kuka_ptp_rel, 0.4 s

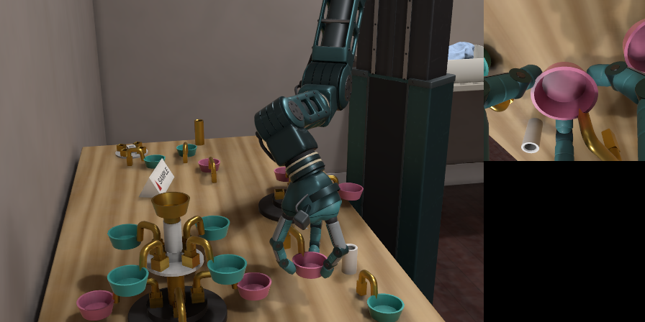R joints -23 27 71 37 -82 111, 491 248 80, 0 -1 -100, 3 -100 1, 48, tips 0 -32 152, 28 16 152, -28 16 152. Torso joints 746. Base. Camera 1201 861 598, -63 -69 -34, -73 68 -2

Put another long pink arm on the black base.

PTP_REL {A1 3.66, A2 -3.45, A3 6.87, A4 0.67, A5 -3.52, A6 0.69}
GRIP(33.0)
